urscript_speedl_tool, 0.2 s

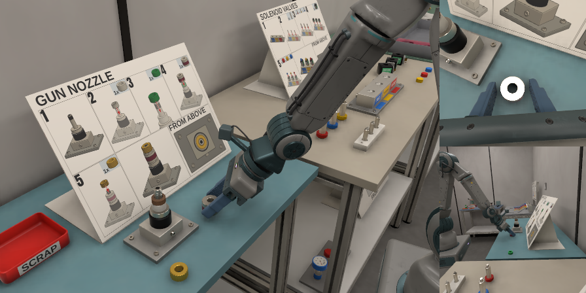R -17 525 658, -65 76 9, 14 1 99, 50. Camera 547, 0 51 86, 100 0 0

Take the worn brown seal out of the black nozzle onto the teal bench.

speedl(in_tool([0.026, -0.005, -0.053, -0.11, 0.00, 0.13]), a=5)
rq_move(139)
